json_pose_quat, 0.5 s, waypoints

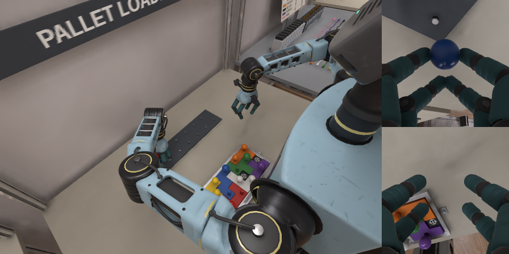R 375 -258 1009, 0 0 -100, -35 -94 0, 40, tips 19 -28 131, 19 28 131, -19 28 131, -19 -28 131. L 508 162 941, -22 36 -91, -84 -54 -1, 26, tips 18 20 131, 19 -22 131, -19 -5 130, -19 6 130. Base. Camera 92 326 1651, 49 -43 -76, -73 -68 -8
{"right": {"position": [0.375, -0.258, 1.009], "rotation": [0.002, 0.984, -0.180, -0.002], "gripper": 0.040, "thumb": [0.019, -0.028, 0.131], "index": [0.019, 0.028, 0.131], "middle": [-0.019, 0.028, 0.131], "ring": [-0.019, -0.028, 0.131]}, "left": {"position": [0.508, 0.162, 0.941], "rotation": [0.106, -0.857, 0.469, 0.186], "gripper": 0.026, "thumb": [0.018, 0.020, 0.131], "index": [0.019, -0.022, 0.131], "middle": [-0.019, -0.005, 0.130], "ring": [-0.019, 0.006, 0.130]}, "base": [0.000, 0.000, 0.000]}

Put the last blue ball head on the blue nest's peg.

{"right": {"position": [0.375, -0.258, 1.010]}, "left": {"position": [0.365, 0.104, 0.960], "rotation": [0.045, -0.957, 0.193, 0.213], "gripper": 0.011, "thumb": [0.018, 0.011, 0.128], "index": [0.019, -0.006, 0.125], "middle": [-0.019, 0.007, 0.124], "ring": [-0.019, -0.006, 0.125]}}
